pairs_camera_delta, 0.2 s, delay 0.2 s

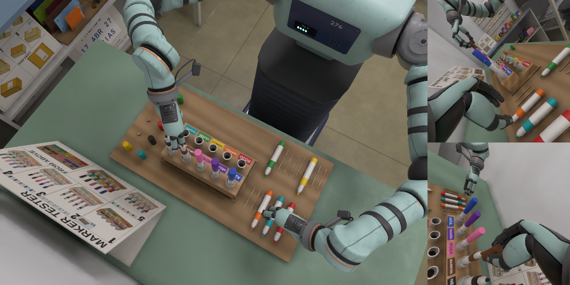R -83 -16 730, 1 34 94, 15 93 -34, 13, tips 13 26 105, 18 52 105, 3 51 105. L 162 196 787, -13 25 96, 86 52 -2, 27, tips 12 -19 105, 17 -59 105, 3 -59 105. Base. Camera 922, -2 -34 -94

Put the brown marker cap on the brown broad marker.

R: position x=+4 y=+7 z=-4 rotation rx=-0.4 ry=+0.0 rz=+0.0 grip=-13 thumb thumb_x=-1 thumb_y=+7 thumb_z=-2 index index_x=+0 index_y=-4 index_z=-1 middle middle_x=+0 middle_y=-4 middle_z=-2 | L: position x=+0 y=+0 z=+0 grip=-1 thumb thumb_x=+0 thumb_y=+0 thumb_z=+0 middle middle_x=+0 middle_y=+0 middle_z=+0 | base forward=+0 left=+0 turn_left=+0.0
